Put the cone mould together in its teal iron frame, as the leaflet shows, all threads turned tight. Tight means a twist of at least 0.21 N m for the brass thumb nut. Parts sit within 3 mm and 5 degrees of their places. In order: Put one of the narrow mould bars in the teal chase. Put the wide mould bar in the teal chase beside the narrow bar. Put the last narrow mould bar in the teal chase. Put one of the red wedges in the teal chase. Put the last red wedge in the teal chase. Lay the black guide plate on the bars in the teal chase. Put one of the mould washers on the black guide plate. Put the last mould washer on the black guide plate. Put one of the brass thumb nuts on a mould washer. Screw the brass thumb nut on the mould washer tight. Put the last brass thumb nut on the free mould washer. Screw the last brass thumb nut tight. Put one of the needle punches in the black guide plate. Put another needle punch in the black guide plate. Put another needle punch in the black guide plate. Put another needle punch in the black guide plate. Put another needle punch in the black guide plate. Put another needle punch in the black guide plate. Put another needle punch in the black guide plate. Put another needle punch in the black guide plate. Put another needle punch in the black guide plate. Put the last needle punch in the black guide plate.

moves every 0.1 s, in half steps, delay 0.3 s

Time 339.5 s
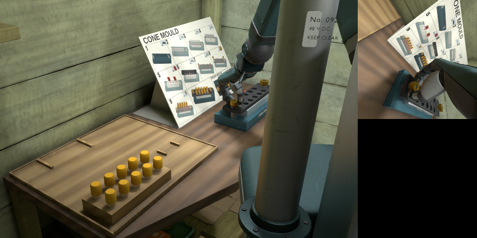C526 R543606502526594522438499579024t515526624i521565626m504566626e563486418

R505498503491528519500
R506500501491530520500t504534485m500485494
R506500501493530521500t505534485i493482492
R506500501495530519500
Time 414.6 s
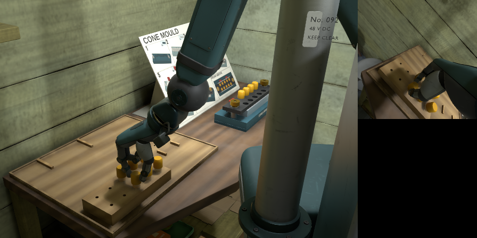C526 R478610410500600499411500546008t515530624i515562625m507544572e539477384

R500446500
R506446510500502500500m500500497
R517448525500506500500
R532458547500514500500m500500497
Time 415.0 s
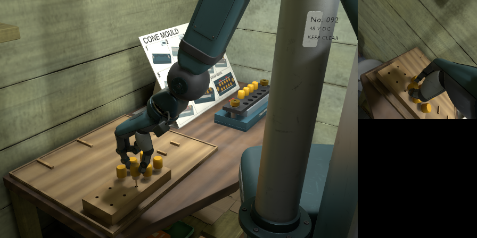C526 R478603410500600499411500546008t515531624i515562625m507544568e543474382

R549474571500522500500
R559488588500528500500m500501498
R562494593500528500500
R564494595500528498500
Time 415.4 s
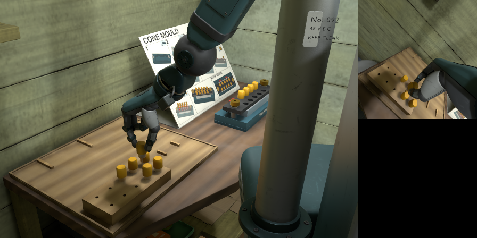C526 R482593417500600500415500552008t515531624i515562625m507544565e553470378

R565492598500528498500
R567492598500528500500
R567492598502528500500
R567494596502526500500
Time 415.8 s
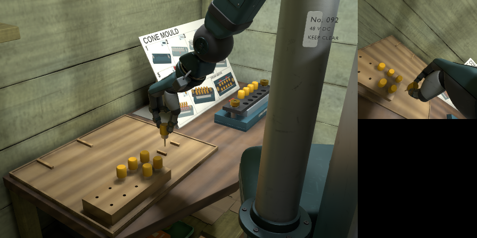C526 R494592436500600499427501568008t515531624i515562625m507545563e558470382

R567494596500526498500
R567492596500526498500
R567492596502524500500
R567494596502524500500
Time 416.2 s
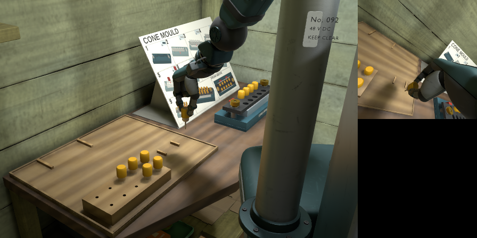C526 R506590455499600499442500581008t515531624i515562625m507545563e560470387

R567494596500522498500
R569492597500522498500
R569492597502520500500
R568492594502520500500
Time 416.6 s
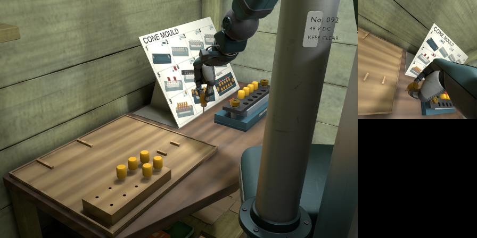C526 R519588474499600499457501590008t515531624i515562625m507545563e562472394

R566494594502518500500
R566496594502516499500
R566496592502516499500
R557508579500514500500
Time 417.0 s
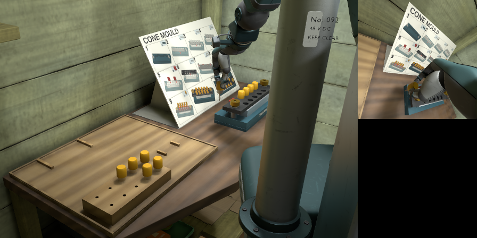C526 R532587493499600499471501596008t515531624i515562625m507545563e564476403

R544528558500510500500
R527542535
R515542516
R505532503502500500500
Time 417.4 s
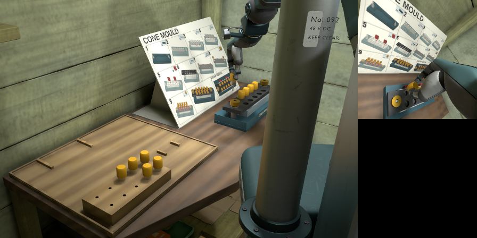C526 R543588511499600499481501598008t515531624i515562625m507545563e567481413

hold
hold
hold
R504518501
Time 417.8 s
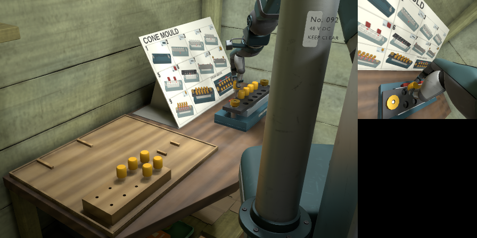C526 R546595514500600499482501598008t515531624i515562625m507545563e567486419

R506538501500502500500
R504542501
R502534500
R500528498
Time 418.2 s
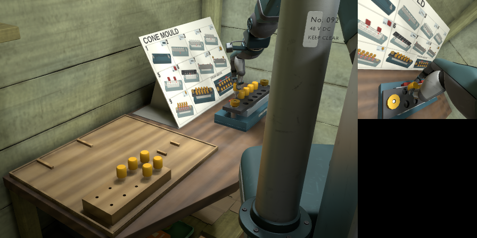C526 R546598514500600500483500598008t515531624i515562625m507545563e567487420

R500522500
R500514500
hold
hold
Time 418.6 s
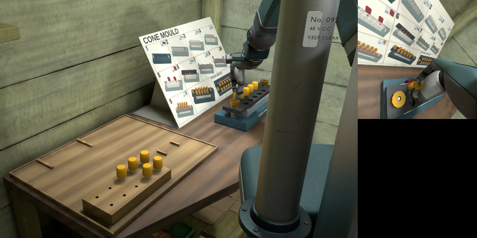C526 R546605514500600500483500599008t515531624i515562625m507545563e566490424

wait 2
Rt501510497i502490497m500500499
Rt500503499i500497499m500500499
Rt500499500i500501500m500500501
Rt500497500i500503500m500500501
Rt500497500i500503500
hold
Ri500502500m500500502
Rt500499500m500499505
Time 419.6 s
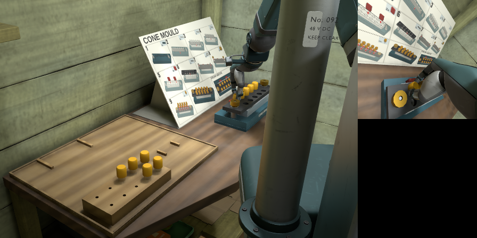C526 R546606514500600500483500599012t515528624i515565625m507545564e566491425

Rm499500506
Ri500501500m499499504
Rm500500502
Rm500500502
Rm500500502
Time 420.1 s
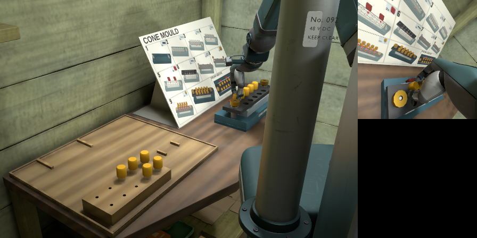C526 R546606514500600500483500599014t515526624i515567625m507544568e566491425

R500496500t500498500i499501500m500500502
R500478500m500500502
R497458497m500500502
R481452475500496500500m500500502
R462460452500490500500
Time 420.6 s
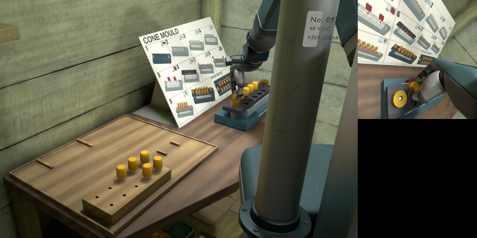C526 R546605514500600500483500599016t515525624i515569625m506544572e566491425

R444478431500486500500m500500501
R433496418500484500500
R428506413500482500500
R426508412500480500500
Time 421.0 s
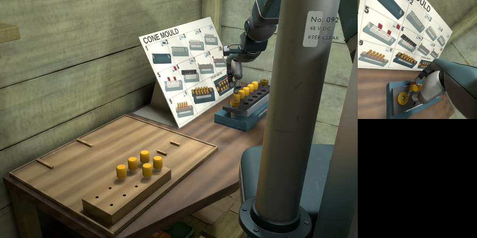C526 R541596507500600500479500598017t515525624i515569625m506544574e566485418

R427508411498480500500
R425508410498478500500
R425508410500478500500
R423508410500476500500
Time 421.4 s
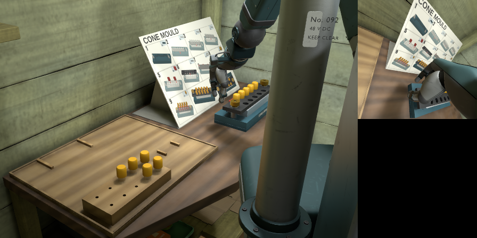C526 R527598489500600501466499594017t515525624i515569625m506544574e562480409

R423508410498476500500
R425508410498476501500
R423508408500476502500
R423508408500474500500
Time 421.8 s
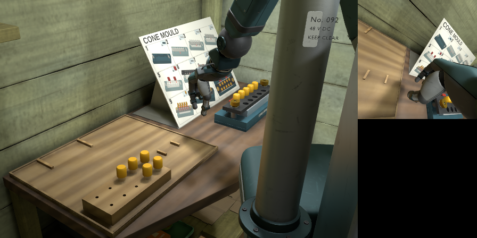C526 R513599471500600501450499587017t515525624i515569625m506544574e557477402

R423508410498472500500
R423508408498472500500
R423508408500472502500
R424508406500472502500
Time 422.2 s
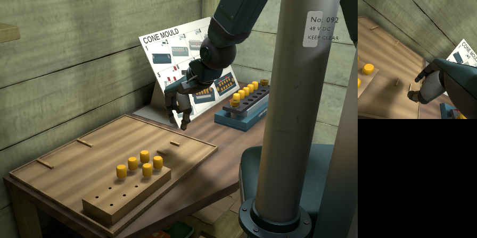C526 R498601452500600501435500576017t515525624i515569625m506544574e552475396

R422508405498472501500
R423508408498472500500
R430512413500474500500
R440520424500478502500
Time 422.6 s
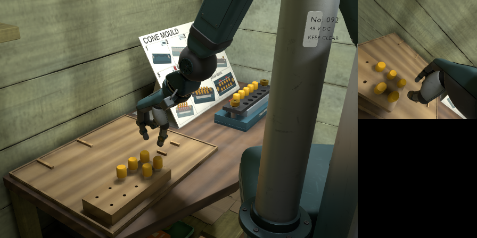C526 R484602434500600501421500561017t515525624i515569625m506544574e546475390

R460530451
R480534479498496501500
R494524492
hold
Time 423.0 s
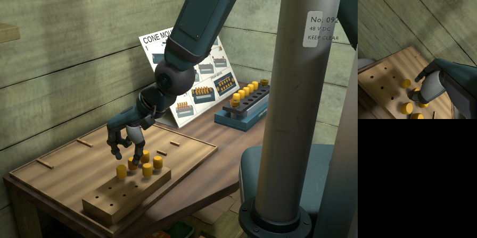C526 R471606418500600501412500547017t515525624i515569625m506544574e539477386

hold
hold
Rt500504500i500495500
hold
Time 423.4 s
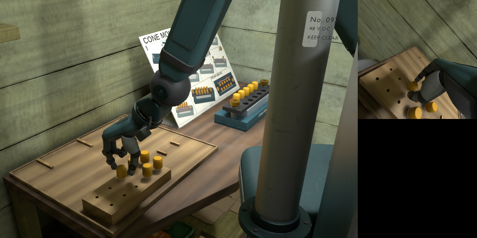C526 R470610417500600500411500546017t515525624i515569625m506544574e535480387

Ri500494500
Rt500503500i501494500
Rt500503500i501494500
Rt500499500i500498499
Rt501504499i501494498m500500499
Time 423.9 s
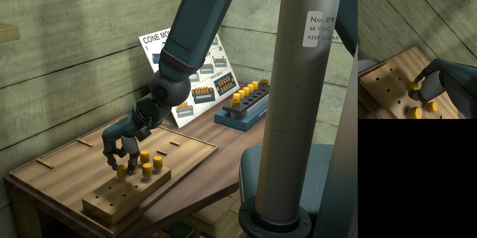C526 R469610417500600500411500546011t515528624i515565626m506544574e535480387

Rt501510497i501490496m500500497
R500498500t501514496i502488496
R500480500m500500497
R500458500m500500497
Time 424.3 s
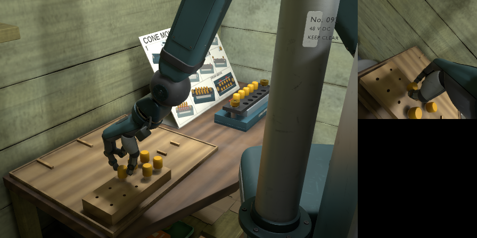C526 R469610417500600500411500546010t515527624i515562625m506544574e535480387

R502444500m500500497
R505440503m500500497
R518446521500506500500
R535454541500514500500m500500497
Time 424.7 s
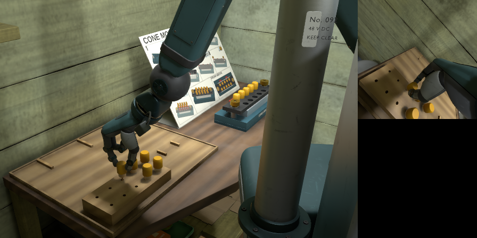C526 R469606417500600500411500546008t515529624i516561625m507544570e538478385

R556470565500520500500
R571486581500526498500m500500497
R577494590500528498500
R579494591500528500500m500501498
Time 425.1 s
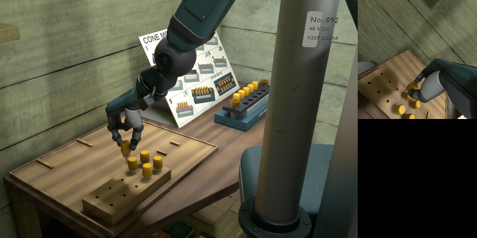C526 R473595421499600500414499551008t515529624i516561625m507544567e547473382

R581494591500528500500
R582494594500530500500
R582494596500528498500
R582494594502528499500
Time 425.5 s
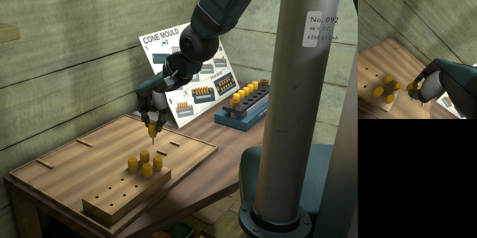C526 R488592438500600500425500566009t515529624i516561625m507544564e554471385

R582494594502528499500
R582494594502528500500
R585494592500526498500
R585494592500526498500
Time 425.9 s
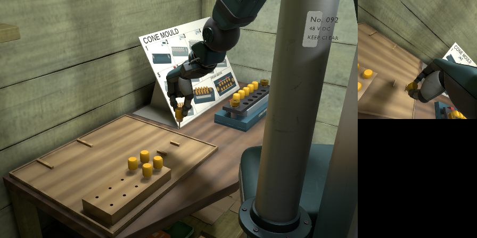C526 R503591456500600500440500580009t515529624i516561625m507545563e558471389

R585494592502524499500
R585494592502524499500
R583494592502522499500
R583494592500522500500
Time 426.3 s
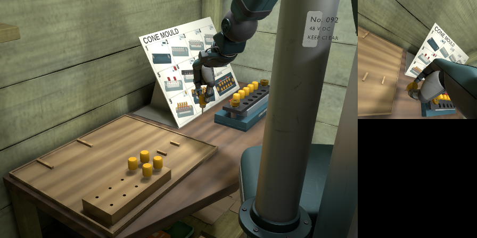C526 R519589475500600499457500590009t515529624i516561625m507545563e562473396

R583496592500520500500
R585494592502520499500
R583494590502518499500
R582494587502518500500
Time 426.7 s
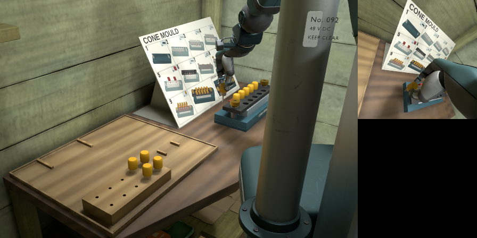C526 R535588493500600500472500596009t515529624i516561625m507545563e565476404

R582494587502518500500
R583494590500516498500
R581496589500514498500
R577500584502514499500
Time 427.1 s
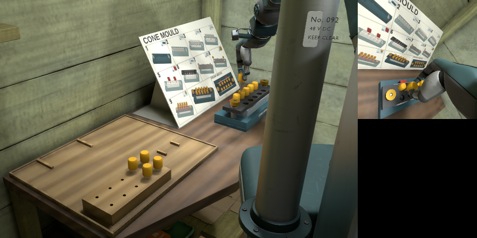C526 R551587512500600500485500599009t515529624i516561625m507545563e569482414

R564516567502510500500
R548534548502508500500
R526544527
R510542511
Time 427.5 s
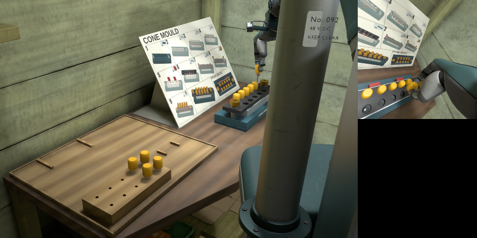C526 R567586530500600499496501600009t515529624i516561625m507545563e575490425

R502526500t502513497m500500499
hold
hold
hold
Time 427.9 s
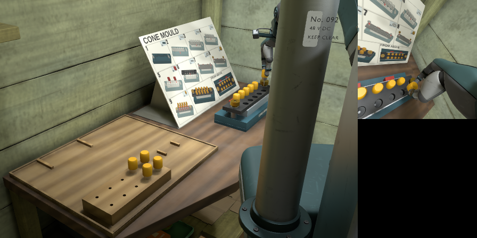C526 R573594537500600500500500600009t515529624i516561625m507545563e577498431

R502518500500500500500
R504536501
R504542501
R500536500
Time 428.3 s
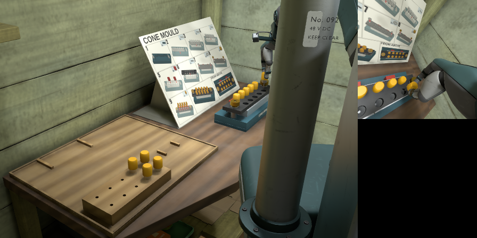C526 R573595537500600500500500600009t516529624i516561625m507545562e577498432

R500530500
R500524500
hold
hold
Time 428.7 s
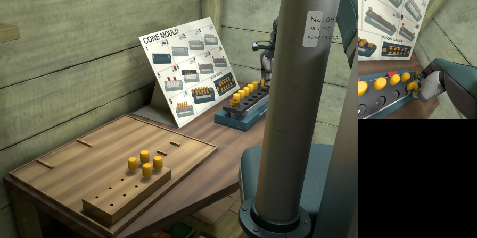C526 R574603537500600500500500600009t516529624i516561625m507545562e577502434

R500502500
hold
Rt501509498i501492498
Rt500503499i500497499
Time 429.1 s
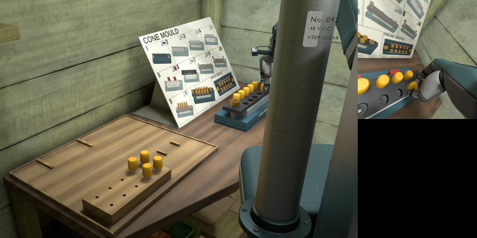C526 R574606537500600500500500600009t516529624i516561625m507545562e577503435

Rt500499500i500501500
Rt500497500i500503500
Rt500497500i500503500
hold
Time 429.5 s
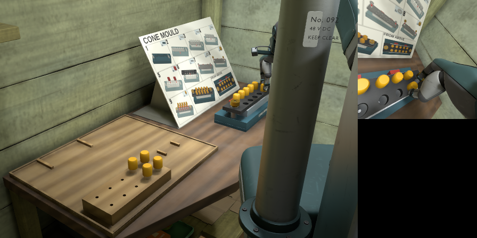C526 R573606537500600500500500600010t516529624i515562625m507545562e577503436

Rt500499500i500502500m500499503
Ri500502500m500499506
Ri500502500
Rm500500504
hold
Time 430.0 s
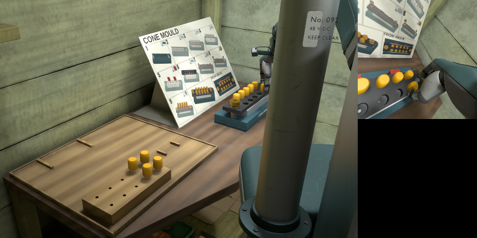C526 R574606537500600500500500600014t516526624i515565625m507545563e577503436

Rm499500502
Rm499500502
R500496500m500500502
R500478500m500500502
R497458495m500500502
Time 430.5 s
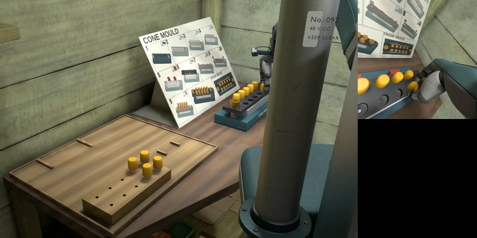C526 R574606537500600500500500600015t515526624i515567625m506544570e577503436

R481450475500498500500m500500502
R462458452500494500500m500500502
R445478429500490500500m500500502
R436496417500488500500
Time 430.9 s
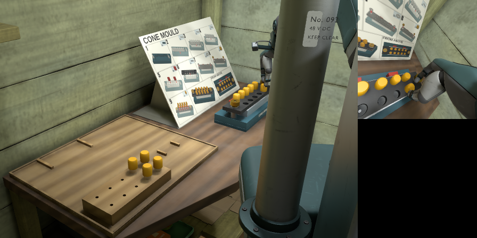C526 R573600536500600500500500600015t515526624i515568625m506544572e577501434

R431506411498486500500
R429508409498486500500
R429506409498484500500
R427506409498484500500
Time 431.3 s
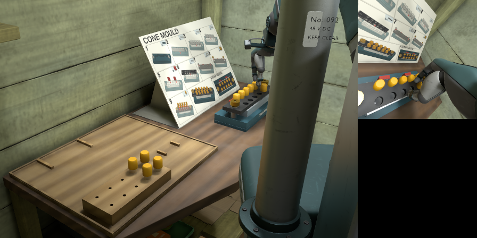C526 R562597521500600501492499600015t515526624i515568625m506544574e573490425

R427506411498484501500
R427508411498482501500
R425508408498480500500
R425506408498480500500
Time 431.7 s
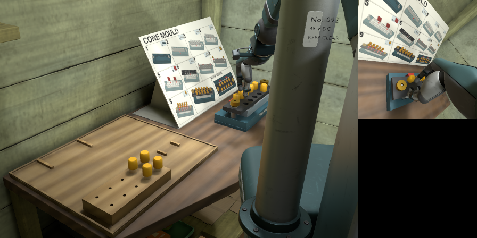C526 R547598502500600501481499598015t515526624i515568625m506544574e568483415

R425506410500480502500
R425506410500478502500
R425506408498476500500
R425508408498476500500
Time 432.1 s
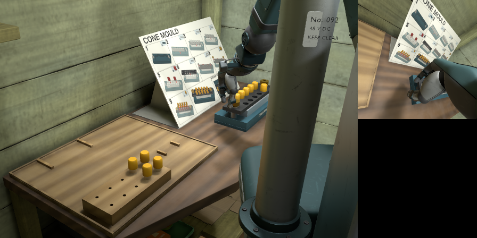C526 R533599483500600501467500595015t515526624i515568625m506544574e564478406

R425508408500474502500
R423506408498474501500
R424506406498472500500
R424506406498472500500
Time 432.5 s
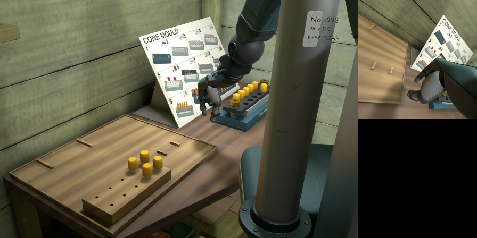C526 R519601464500600501452500588015t515526624i515568625m506544574e559475399

R423506408500470502500
R422506405500470502500
R422506403498470501500
R424508406498470500500
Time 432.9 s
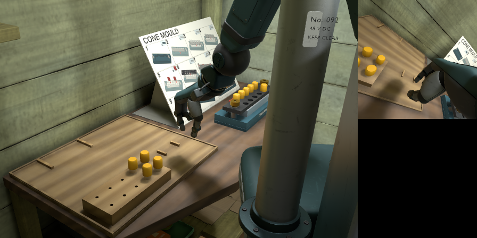C526 R505602445501600500435500576015t515526624i515568625m506544574e555473392

R431512411500472500500
R438520424500476502500
R461530449498486501500
R479534476498494501500
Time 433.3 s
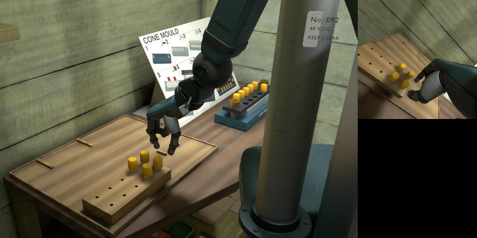C526 R490604427501600500420500560015t515526624i515568625m506544574e549473387

R492524492
hold
R499500498
hold
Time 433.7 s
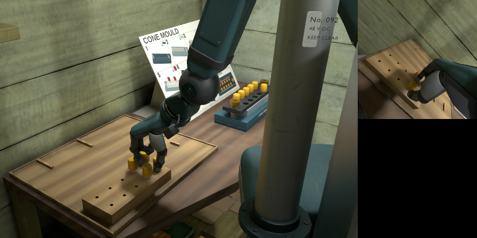C526 R484610418500600500415500553015t515526624i515568625m506544574e542476387

Rt500504500i500496500
hold
Rt500504500i500496500
Rt499503500i500495500
Rt499500500i500499500
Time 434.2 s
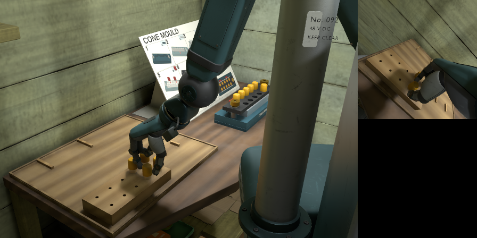C526 R484610418500600500415500553014t516526624i515567625m506544574e541477387

Rt500504499i500495498m500500499
Rt501510497i501490496m500500497
Rt502513496i502488496
R500496500m500500497
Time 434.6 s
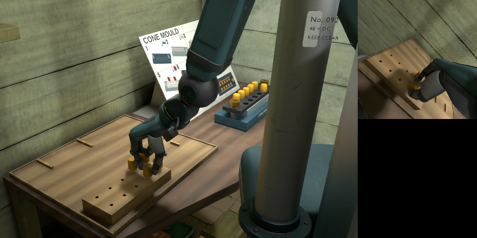C526 R483610418500600500415500553010t515529624i515564626m506544574e541477387

R500480500t501512497m500500497
R502462500m500500497
R502448500m500500497
R503442503500500500500
